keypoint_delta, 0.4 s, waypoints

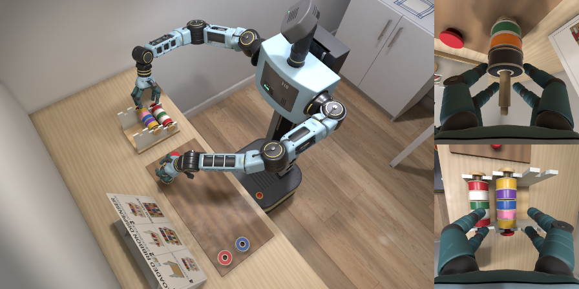R -278 1147 912, -1 92 -40, -78 -26 -57, 66, tips 19 -41 131, 19 41 131, -19 41 131, -19 -41 131. L -185 1216 606, -59 77 24, -37 1 -93, 51, tips 19 32 131, 19 -35 131, -19 -19 129, -19 19 129. Base. Camera 1333, 3 86 52, 100 -4 0

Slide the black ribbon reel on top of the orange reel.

R500500500497498498504501503t500500500m500501500r500499500 L500504501507500513494501484t500484497i500526494m500511496r500489496 B500500500
